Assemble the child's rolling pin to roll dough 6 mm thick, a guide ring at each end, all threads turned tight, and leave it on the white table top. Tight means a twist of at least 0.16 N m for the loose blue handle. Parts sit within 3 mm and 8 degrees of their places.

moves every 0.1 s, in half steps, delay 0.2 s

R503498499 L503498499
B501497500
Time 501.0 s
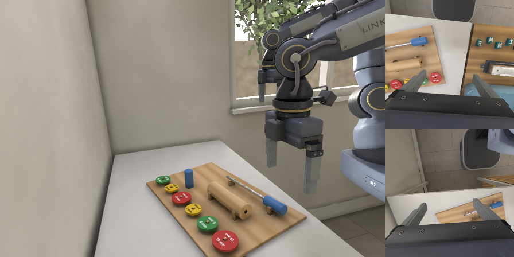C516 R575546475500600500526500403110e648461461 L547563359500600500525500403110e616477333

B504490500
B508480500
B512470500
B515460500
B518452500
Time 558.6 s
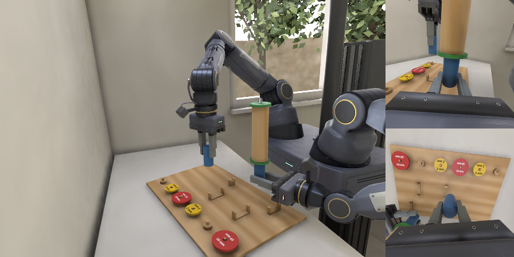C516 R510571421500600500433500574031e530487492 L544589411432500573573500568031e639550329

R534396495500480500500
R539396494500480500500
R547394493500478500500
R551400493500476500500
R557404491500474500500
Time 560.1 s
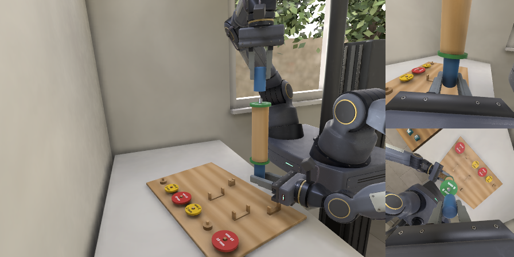C516 R548516413500600500402500522031e549471491 L544589411432500573573500568031e639550329

hold
R503500499
R500502496
R498504486
R496506478
R497512480
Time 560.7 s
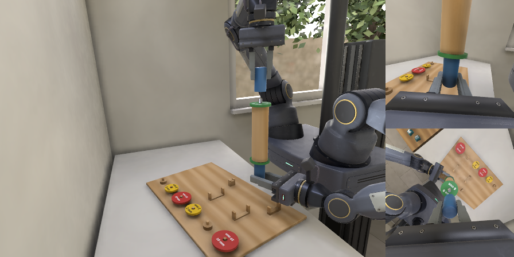C516 R548517412500600500403500522031e549472490 L544589411432500573573500568031e639550329

R498514487
R500514496
R502514501
R501512503
R501510503
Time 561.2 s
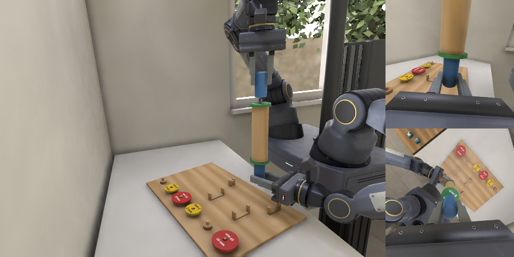C516 R547520408500600500403500522031e548474486 L544589411432500573573500568031e639550329

R501506503
hold
R503500504
hold
hold
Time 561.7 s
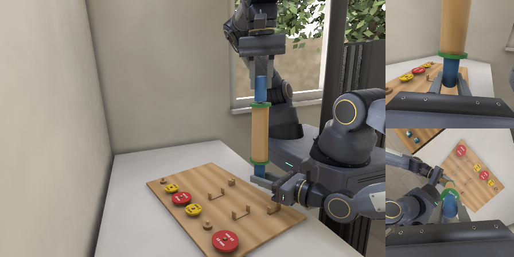C516 R547522408500600500403500522031e547474486 L544589411432500573573500568031e639550329

hold
R501500503
R501502503502500501500
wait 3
R502500505502550501505
R502502505501600503500
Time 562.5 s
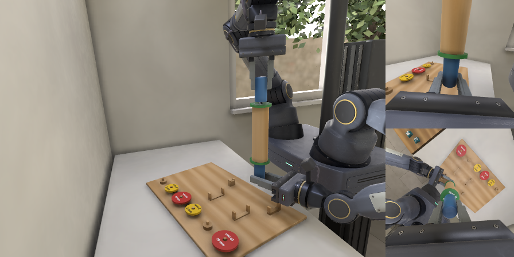C516 R547523408500600500403500522031e547474486 L544589411432500573573500568031e639550329

R502500505501622503500
R503500504502624501500
R501500503502624501500
R501502503502622501500
R502500505500624500500
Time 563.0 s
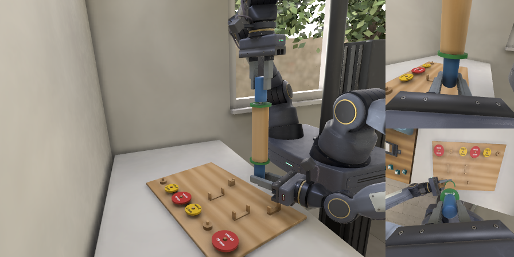C516 R547523408500600500448500586031e552471486 L544589412432500573573500568031e639550329

R502500505499626502500
R503500504502626501500
R503500504502626501500
R503502504500624500500
R503502504499626502500
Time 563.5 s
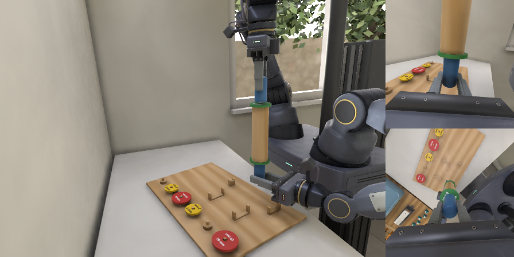C516 R547523408500600500555500584031e559467486 L544589412432500573573500568031e639550329

R503500504500626500500
R504500502500624500500
R504500502500624500500
R504500502500622500500
R501500503500624500500
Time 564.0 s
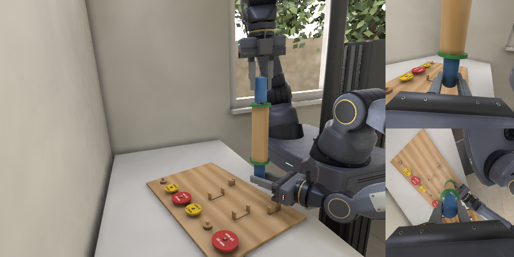C516 R547523408500600500599500487031e566465485 L544589411432500573573500568031e639550329

R501500503500624500500
R501502503499626502500
R504500502499628502500
R504500502499626502500
R501500503500626500500
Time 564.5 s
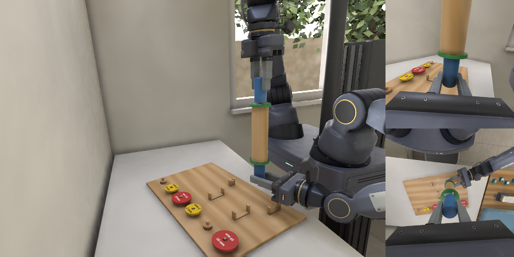C516 R547523408500600500533500406031e572463483 L544589411432501573573500568031e639550329

R501502503500622500500
R501500503499626502500
R504500502501626503500 L501496503502500501500
R501500503502624501500
R501502503500622500500
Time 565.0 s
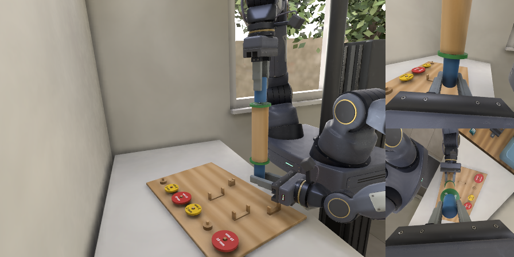C516 R547523408500600500428500430031e579463480 L544589411432501573573500568031e639550329

R501502503500618500510e533504481 L502496501
R503500504500574500500
hold
R503502504500504500500
hold
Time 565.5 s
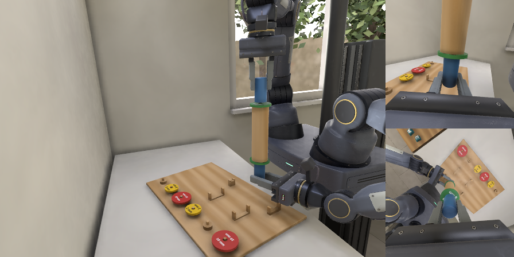C516 R547523408500600500402500522031e586463476 L544589411432500573573500568031e639550329

hold
R501498503500490500500
R500498504500450500500
R502498505500406500500
R503498504500380500500
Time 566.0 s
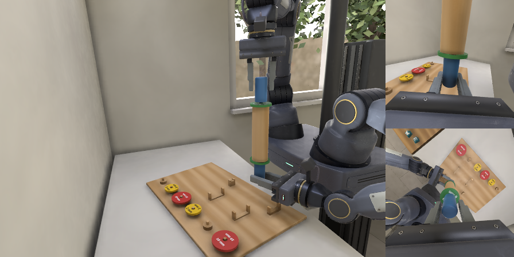C516 R547524408500600500402500521041e586464476 L544588411432500573573500568031e639550329

R501498503500374500500
R501498503500376500500
R501498503500376500500
R503498504500376500500
R501498503501376498500
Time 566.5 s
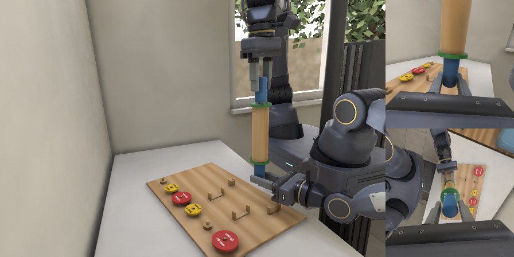C516 R547524408500600501429500430041e580463480 L544588411432500573573500568031e639550329

R501498503501378498500
R502500501501376498500
R503500504500376500500
R503498504500374500500
R503498504500374500500
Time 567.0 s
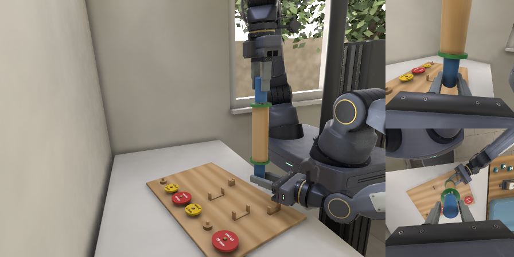C516 R547523408500600501532501405041e572464482 L544588411432500573573500568031e639550329

R501498503501376498500
R501500503501378498500
R501500503500376500500
R503498504500376500500
R503498504500374500500
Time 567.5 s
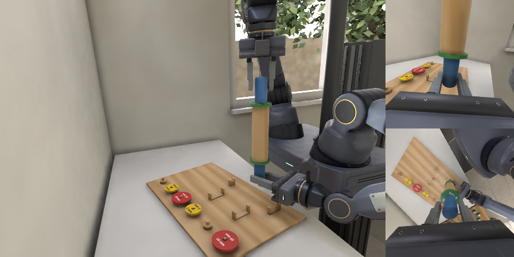C516 R547523408500600501599500488041e565465484 L544588411432500573573500568031e639550329

R501500503501376498500
R501500503501378498500
R502498501500378500500
R503498504498376499500
R503498504500374500500
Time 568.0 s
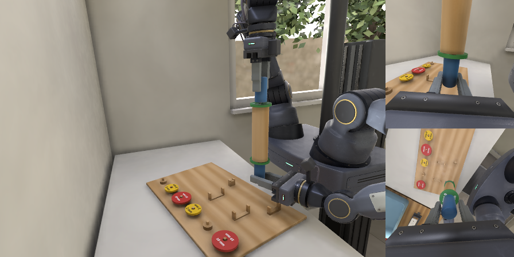C516 R547524408500600501553499585041e558468486 L544588411432500573573500568031e639550329

R501500503500378500500
R502500501500378500500
R503498504501376498500
R503498504501374498500
R501500503500386500485
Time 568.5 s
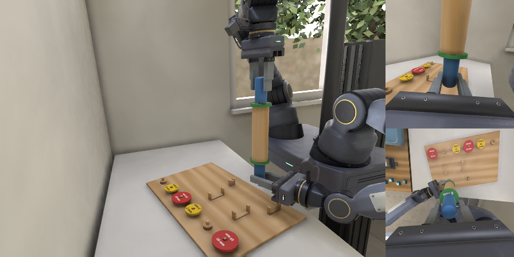C516 R547524408500600500447500585041e551471486 L544588411432500573573500568031e639550329

R501500503500428500500
R503498504500470500500
hold
hold
hold
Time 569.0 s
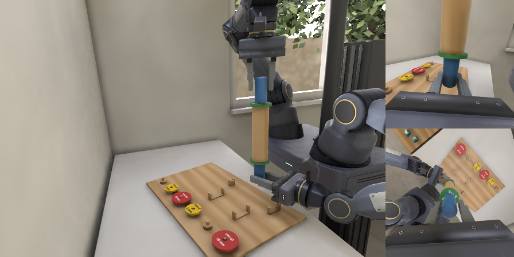C516 R547524408500600501403500523034e546474486 L544588411432500573573500568031e639550329

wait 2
R501498503500550500500
R501498503499600502500
R503498504499624502500
R503498504499622502500
R501498503499624502500
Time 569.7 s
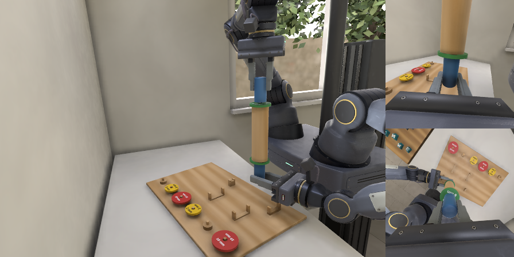C516 R547524408500600501416500555031e549473486 L544588411432500573573500568031e639550329

R501498503499624502500
R501498503499626502500
R501498503499624502500
R501498503501622503500
R501498503501624503500
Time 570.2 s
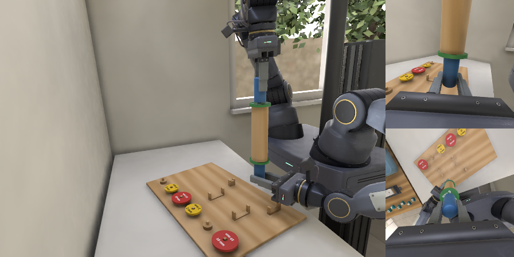C516 R547524408500600500513500599031e556469486 L544588411432501573573500568031e639550329

R501498503501624503500
R500498504499624502500
R502498505499624502500
R503498504502624501500
R503498504502626501500
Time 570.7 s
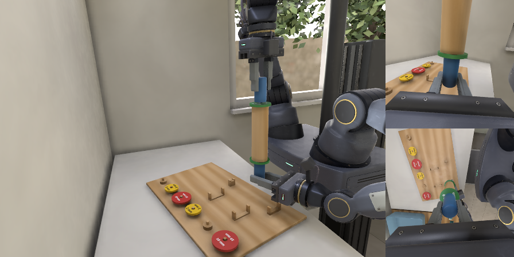C516 R547524408500600500595500532031e563466485 L544588412432501573573500568031e639550329

R501500503500624500500
R502498505500624500500
R503498504502626501500
R503498504502624501500
R503500504500626500500
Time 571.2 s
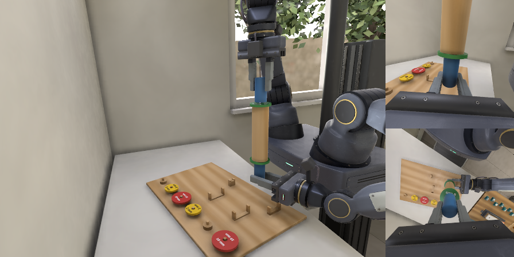C516 R547524408500600500569500428031e569464484 L544588411432500573573501568031e639550329

R503498504500626500500
R503498504500626500500e533498484
R503498504500622500500
R503498504500624500500
R503498504500622500500
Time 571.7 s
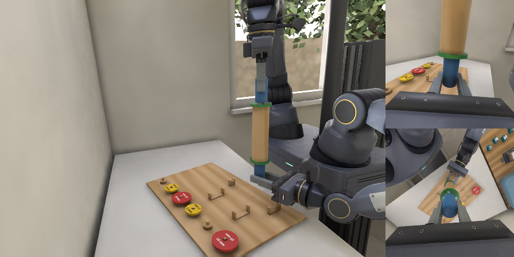C516 R547524408500600500465500406031e577463481 L544588411432500573573500568031e639550329

R502498501500622500500
R502498501500624500500
R503498504500616500510
R503498504500574500500
R503498504500528500500
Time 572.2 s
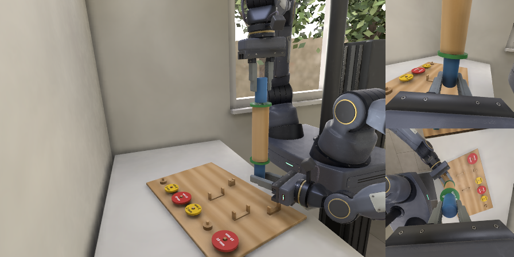C516 R547524408500600500400500490031e584463477 L544588411432500573573500568031e639550329

R501498503
R501498503500492500500
R501500503500450500500
R501500503500404500500
R500498504500382500500
